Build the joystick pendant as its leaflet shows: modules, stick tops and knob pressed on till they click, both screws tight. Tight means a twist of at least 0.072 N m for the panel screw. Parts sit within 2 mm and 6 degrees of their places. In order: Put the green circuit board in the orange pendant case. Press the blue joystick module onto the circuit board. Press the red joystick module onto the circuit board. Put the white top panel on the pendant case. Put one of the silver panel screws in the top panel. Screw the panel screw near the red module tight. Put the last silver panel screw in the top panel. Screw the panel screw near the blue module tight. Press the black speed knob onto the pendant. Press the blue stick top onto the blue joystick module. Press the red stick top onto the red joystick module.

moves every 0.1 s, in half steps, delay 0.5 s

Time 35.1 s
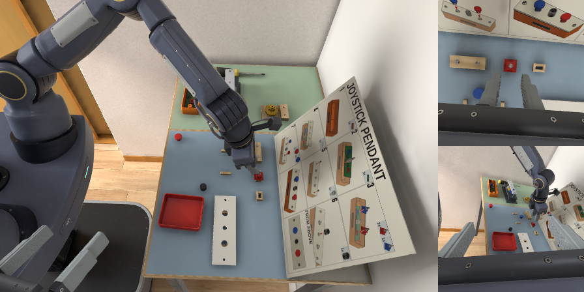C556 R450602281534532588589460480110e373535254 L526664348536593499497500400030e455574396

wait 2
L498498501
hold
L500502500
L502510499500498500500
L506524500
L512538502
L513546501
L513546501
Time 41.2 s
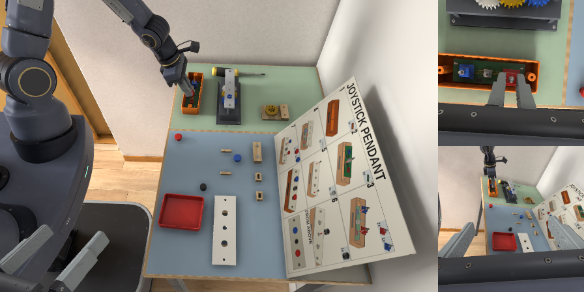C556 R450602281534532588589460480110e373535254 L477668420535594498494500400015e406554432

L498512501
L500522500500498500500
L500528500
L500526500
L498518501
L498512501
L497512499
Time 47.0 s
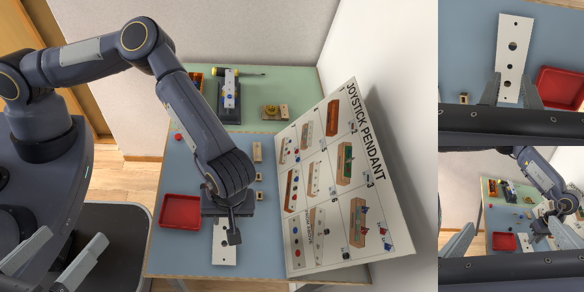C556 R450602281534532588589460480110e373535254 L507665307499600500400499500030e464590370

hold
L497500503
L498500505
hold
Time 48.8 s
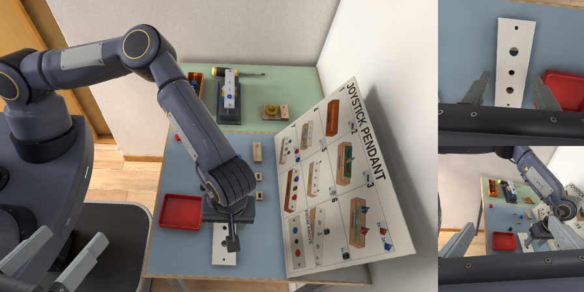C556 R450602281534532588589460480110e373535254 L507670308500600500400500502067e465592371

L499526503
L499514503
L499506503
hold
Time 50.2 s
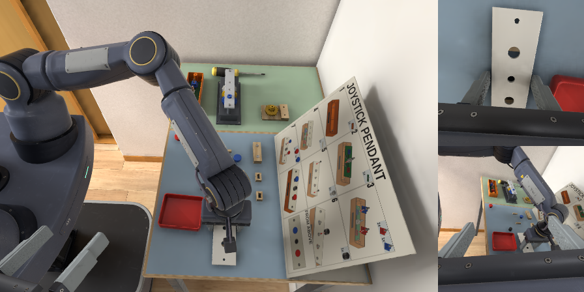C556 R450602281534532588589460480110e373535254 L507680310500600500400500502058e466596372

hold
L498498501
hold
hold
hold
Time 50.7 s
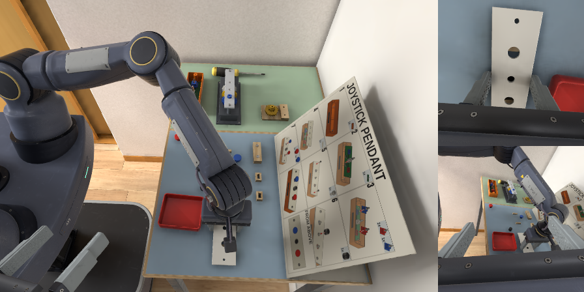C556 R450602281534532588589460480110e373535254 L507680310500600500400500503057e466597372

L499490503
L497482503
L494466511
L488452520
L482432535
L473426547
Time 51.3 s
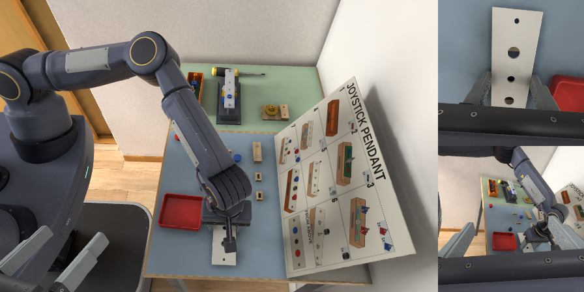C556 R450602281534532588589460480110e373535254 L507679310500600500400500503057e466596372

L469418562
L464420568
L463420569
L463422569500502500500
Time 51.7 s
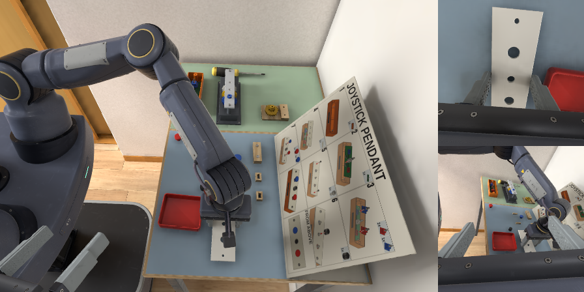C556 R450602281534532588589460480110e373535254 L505672312500600500400500503057e464590377

L465426570
L467432573
L471448580
L477464589501500502500
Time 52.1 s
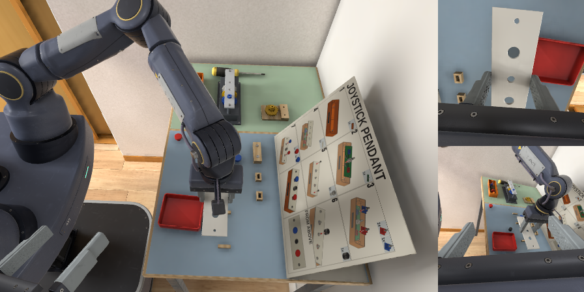C556 R450602281534532588589460480110e373535254 L499656325500600500400500503057e458577391

L481480598
L485490605
L486498607
L487498608500502500500
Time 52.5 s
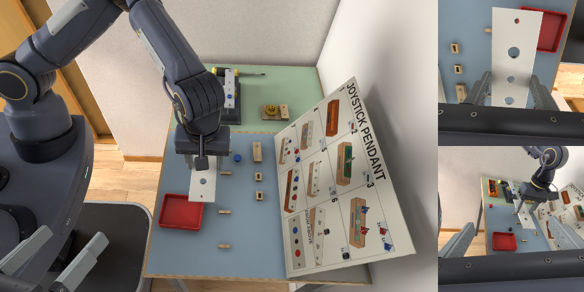C556 R450602281534532588589460480110e373535254 L492642339501600500400501504057e448567405

L487498608
L487498608
L488500610
L489504608
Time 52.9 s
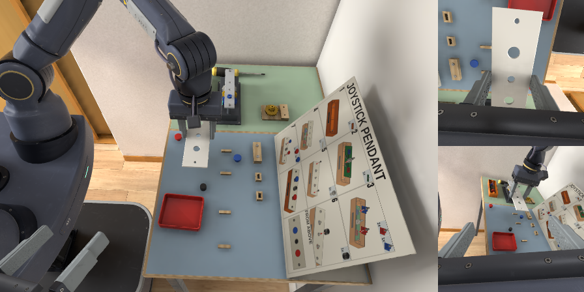C556 R450602281534532588589460480110e373535254 L489638359500600500400500504057e437562418

L493514602
L501526596
L510542591
L518554583
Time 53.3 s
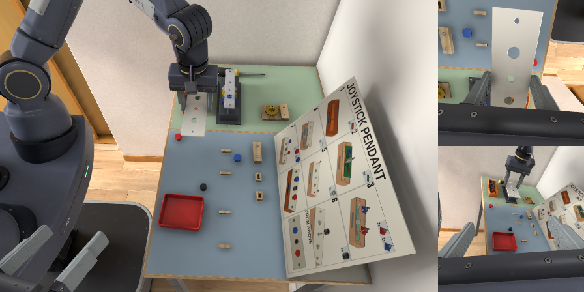C556 R450602281534532588589460480110e373535254 L486638381500600500400500505057e424559427

L520562578500502500500
L521564575
L522562571
L519560565
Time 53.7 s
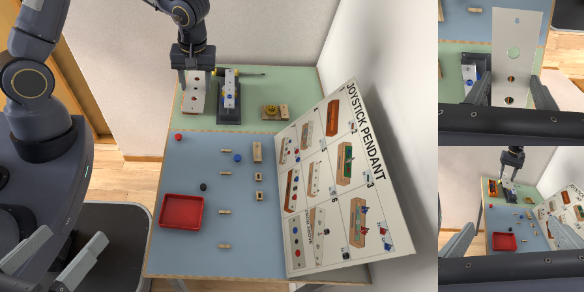C556 R450602281534532588589460480110e373535254 L486642401500600500400500505057e418561434

L515548550
L509538535
L505522517
L500512506502500499500
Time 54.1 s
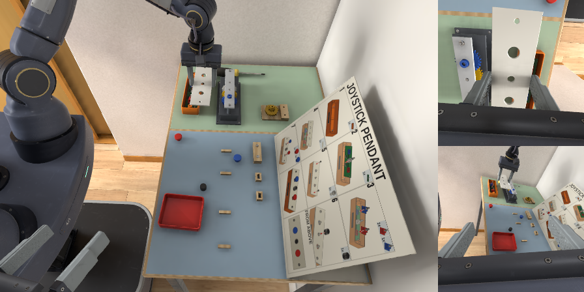C556 R450602281534532588589460480110e373535254 L490655417500600499400500506057e421570440

hold
L497500499
hold
hold
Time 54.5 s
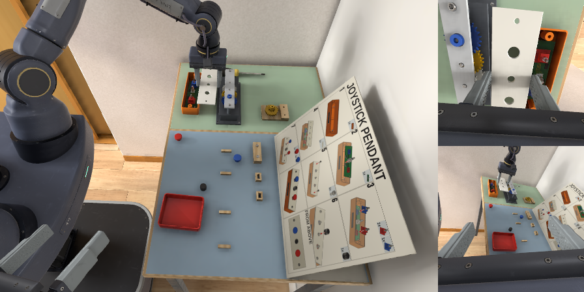C556 R450602282534532588589460480110e373535254 L493665427500600499400500506057e423576442

hold
hold
L499498496
hold
L499498496
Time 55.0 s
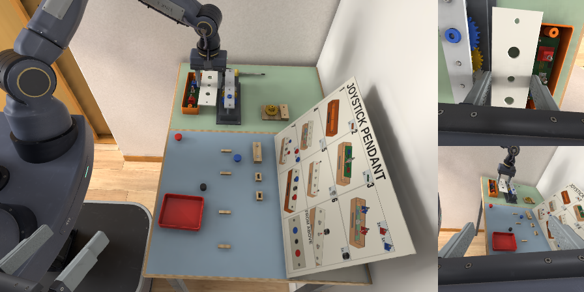C556 R450602282534532588589460480110e373535254 L493666427500600500400500506057e423576442

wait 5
L490498502
L480498504
L465500509
L455500511
L449502514
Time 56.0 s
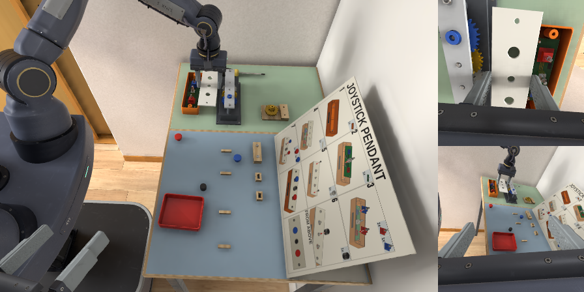C556 R450602282534532588589460480110e373535254 L493666427500600500400500506057e423576442

L451502513
L461506509
L472510505
L484516504
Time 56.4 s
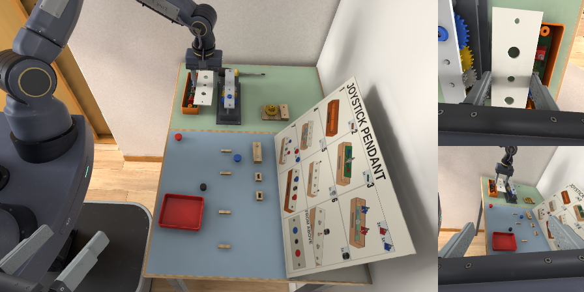C556 R450602282534532588589460480110e373535254 L487666429500600500400500506057e418573443

L492518501
L497518499
L499516498e504516509
L500512500
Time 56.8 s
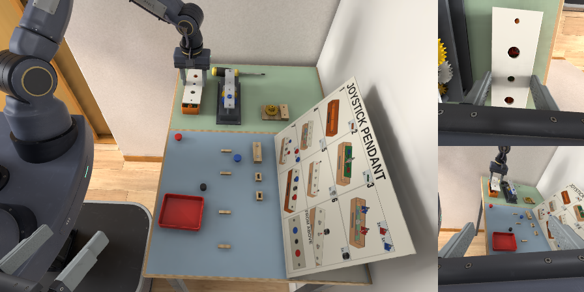C556 R450602281534532588589460480110e373535254 L479668431500600500400500506057e413571444

L498506501
L497502499
L497500499
hold
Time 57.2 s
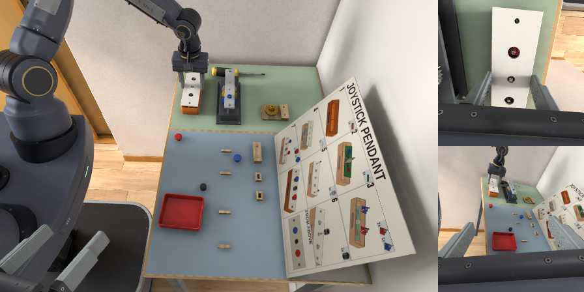C556 R450602281534532588589460480110e373535254 L479672431500600500400500506057e413573446

hold
L497498499500502500510
hold
hold
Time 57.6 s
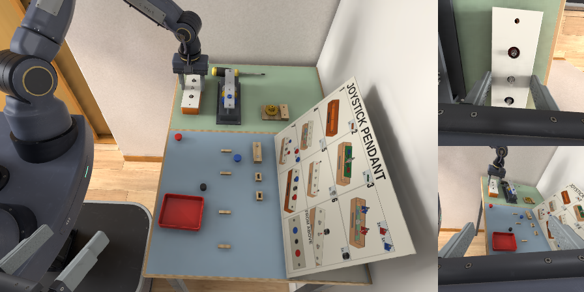C556 R450602282534532588589460480110e373535254 L479673431500600500400500506057e414574446

hold
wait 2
L498492501
L499484498499498498500
L503468492499494498500
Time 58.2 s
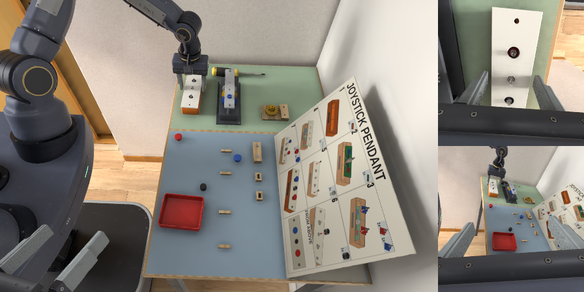C556 R450602282534532588589460480110e373535254 L479673431500600500400500507067e413574446

L510456483500488500500
L524446469500476500500
L535442454500462500500
L547446439500450500500
L551456428500442500500
L557464422500438500500
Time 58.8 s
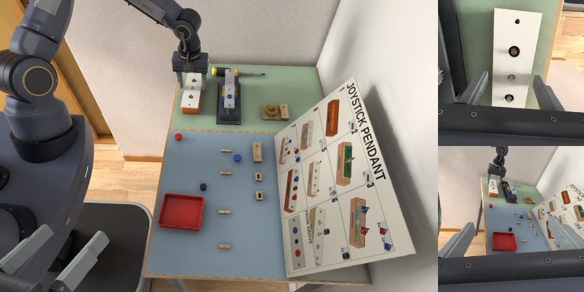C556 R450602282534532588589460480110e373535254 L479669430501600500400501504067e413571445

L559474421500438500500
L563484415500436500500
L564494412500436500500
L564498412500438500500
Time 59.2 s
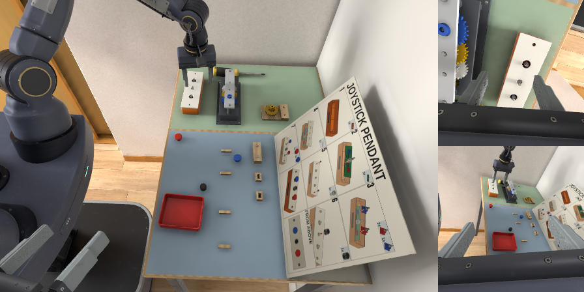C556 R450602281534532588589460480110e373535254 L487658420500600500403500476067e420567438

L566498412499438498500
L565500414499438498500
L563504419499438498500
L560512418502438499500
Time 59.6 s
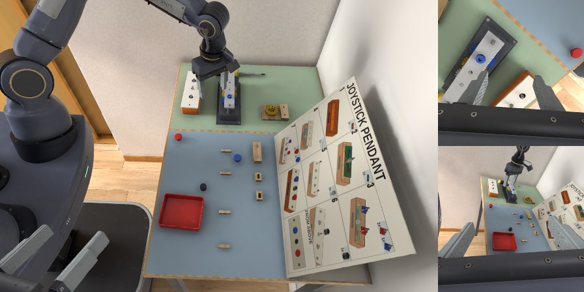C556 R450602281534532588589460480110e373535254 L500654404500600500423500436067e434569429

L561520420502440499500
L556526424500444500500
L552530435499448498500
L537526451501460497500
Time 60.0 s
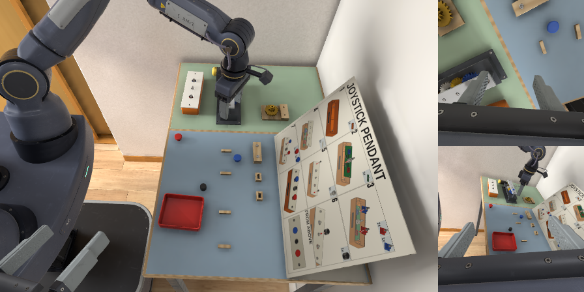C556 R450602281534532588589460480110e373535254 L514654386500600499458499409067e447574416

L524522467501474497500
L512514482499486498500
L504510494
hold
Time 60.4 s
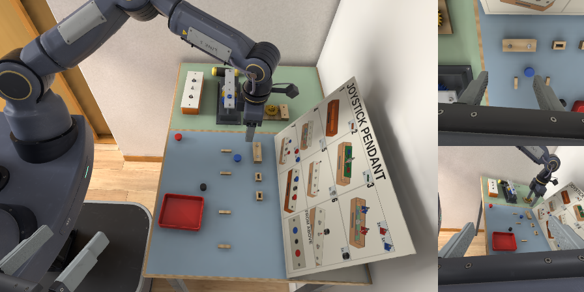C556 R450602281534532588589460480110e373535254 L527659370499600500498500400067e459583400

hold
hold
hold
hold
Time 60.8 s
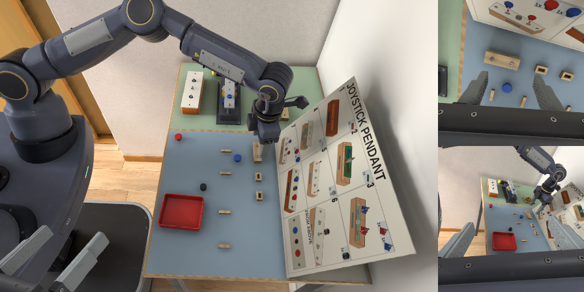C556 R450602281534532588589460480110e373535254 L531663364500600500516500401067e462587395

hold
L499498503
hold
hold
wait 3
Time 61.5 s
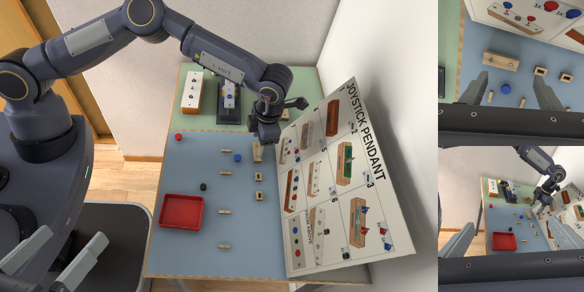C556 R450602281534532588589460480110e373535254 L531663364500600500515500401067e462587395

hold
L498502501500500500460
L498508501500500500460
L498516501500500500460
L498522501
L496524501
L496526501500498500465
L498524501
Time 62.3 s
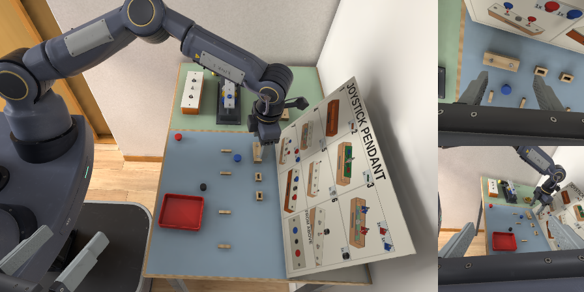C556 R450602281534532588589460480110e373535254 L532664364500600500515500401067e462587395

L498526501
L498528501
L498530501
L498522501
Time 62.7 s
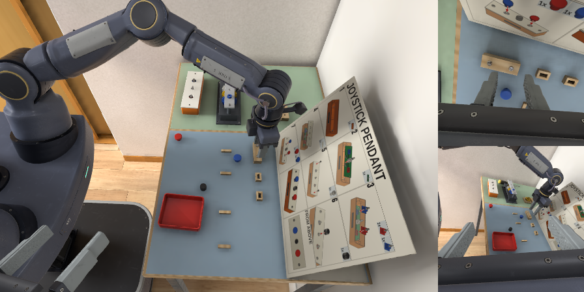C556 R450602281534532588589460480110e373535254 L531669364500600500516500401027e462590396

L498516501
hold
hold
hold
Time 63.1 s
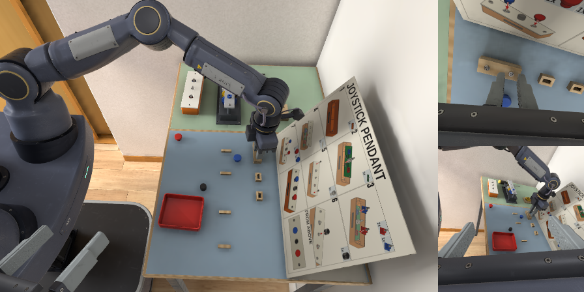C556 R450602281534532588589460480110e373535254 L531675364500600500516500401018e463593395

L498498501500500500482
hold
hold
hold
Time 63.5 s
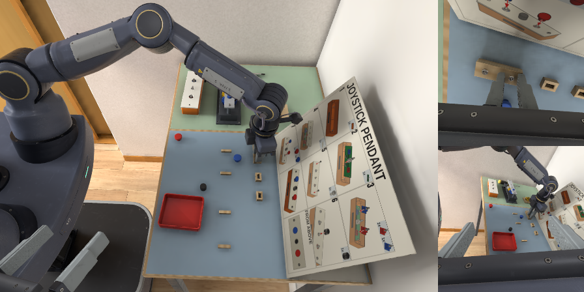C556 R450602281534532588589460480110e373535254 L531677364500600500516500401018e464594395

hold
hold
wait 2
L497492499
L498482501
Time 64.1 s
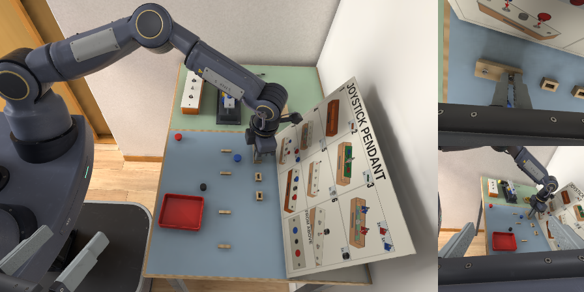C556 R450602281534532588589460480110e373535254 L531677364500600500516500401007e464594395

L493466505
L485454512
L471446524
L458442536
L446444549
L435452558
L427464565
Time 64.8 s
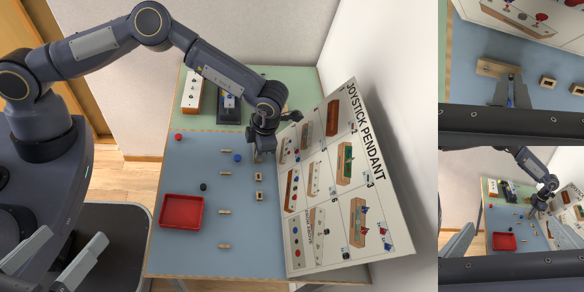C556 R450602281534532588589460480110e373535254 L531673365500600500516500401007e462590397

L423476567
L420488570
L419496568
L418500571
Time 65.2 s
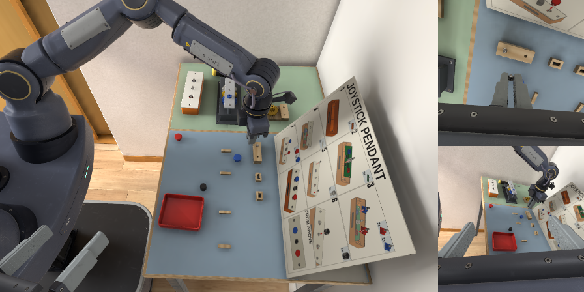C556 R450602281534532588589460480110e373535254 L522662372500600500516500401007e453577408

L418502571
L421506568
L424514564
L429520560
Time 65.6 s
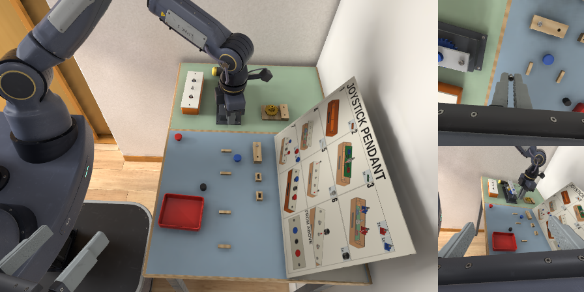C556 R450602281534532588589460480110e373535254 L506658386500600500516500401007e440567419

L436524555
L450524543
L465522531
L482516514
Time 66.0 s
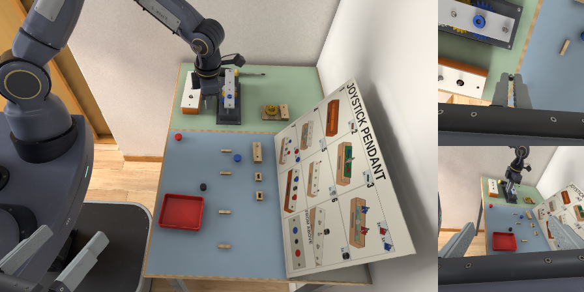C556 R450602281534532588589460480110e373535254 L490659400500600500516500401007e426560427

L493508505
hold
L498500501
hold
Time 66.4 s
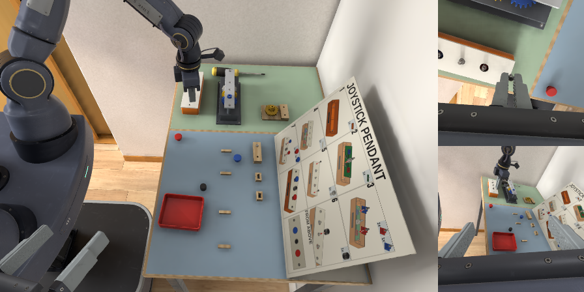C556 R450602281534532588589460480110e373535254 L478664410500600500516500401007e419558430

hold
hold
hold
hold
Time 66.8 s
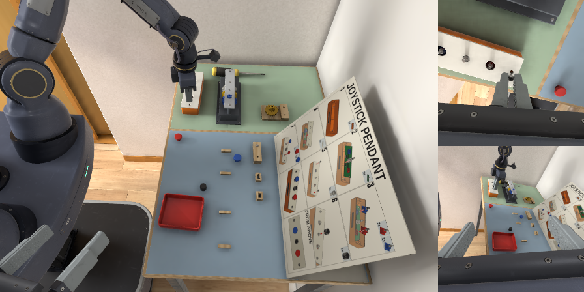C556 R450602281534532588589460480110e373535254 L477666412500600500516500401007e419559430

L499502498
L499506496
L497512497
L497516497
L497514499
L499510498
L498508501
L498508501
L498506501
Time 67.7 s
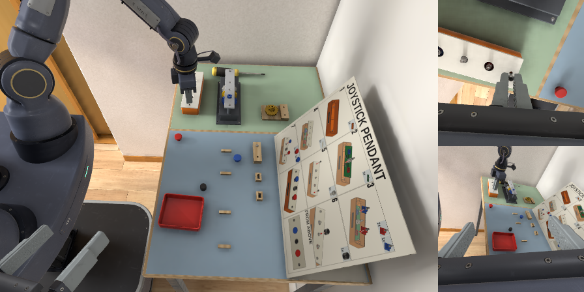C556 R450602281534532588589460480110e373535254 L477668411500600500516500401007e420560431

hold
hold
hold
hold
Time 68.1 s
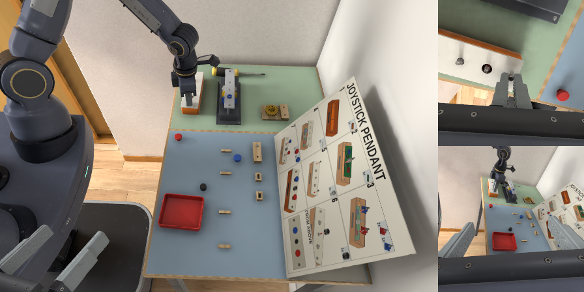C556 R450602281534532588589460480110e373535254 L477671411500600500516500401007e421561431

L499500498499544498500
L499500498499586498500
L497500499500606500500
L497500499500610500500
L498500501500608500500
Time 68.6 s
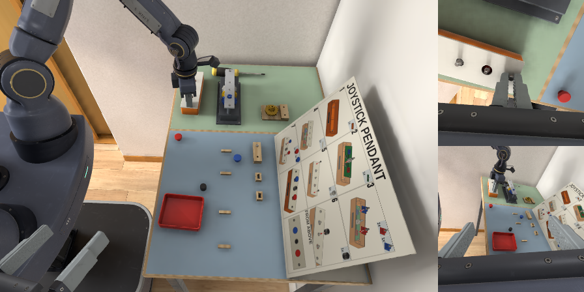C556 R450602281534532588589460480110e373535254 L477671411500600500516500401007e422561431

L498500501500608500500
L498500501500606500500
L497500499500608500500
L497500499500610500500
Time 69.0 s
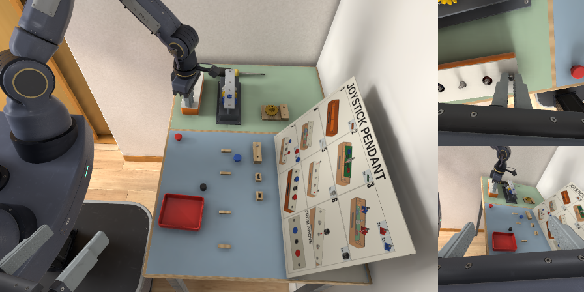C556 R450602281534532588589460480110e373535254 L477671411500600500451500413007e420564435

L497500499500610500500
L499500498500610500500
L498500501500608500500
L498500501500608500500
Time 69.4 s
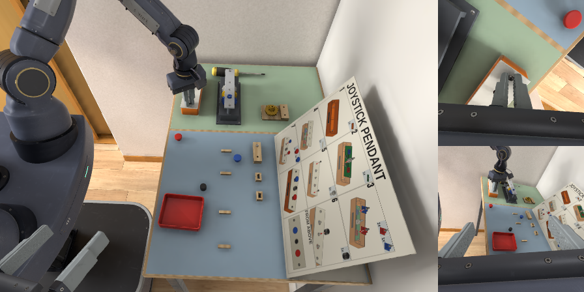C556 R450602281534532588589460480110e373535254 L477671411500600500404500471007e419568439

L498500501500610500500
L499498498500608500500
L499498498500608500500
L500498500500610500500
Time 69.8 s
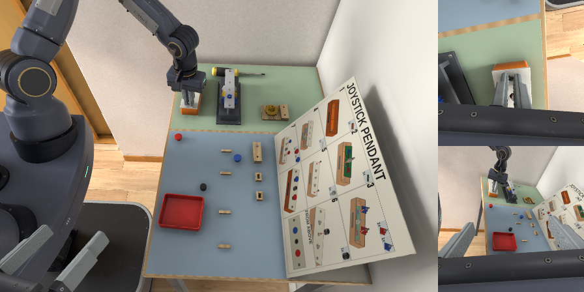C556 R450602281534532588589460480110e373535254 L477671411500600500411500545007e418572443

L498498501500602500500e494526517
L498498501500564500500
hold
hold
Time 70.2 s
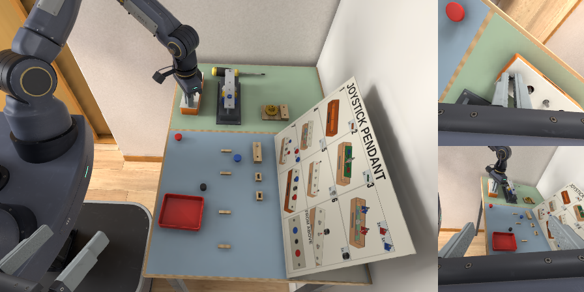C556 R450602281534532588589460480110e373535254 L477671411500600500467500594007e417576446

hold
hold
hold
L499498496
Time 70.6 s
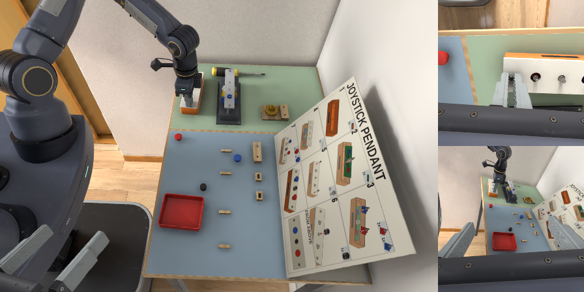C556 R450602282534532588589460480110e373535254 L477671411500600500515500599007e416580448

L499498496500502500500
hold
hold
L498498501499500498510
L498498501500500500509
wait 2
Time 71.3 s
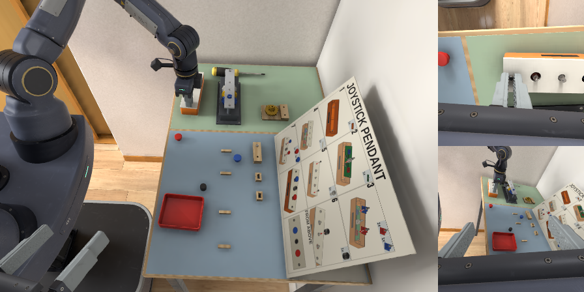C556 R450602281534532588589460480110e373535254 L477671411500600500516500599007e417580448

hold
hold
hold
L499504498
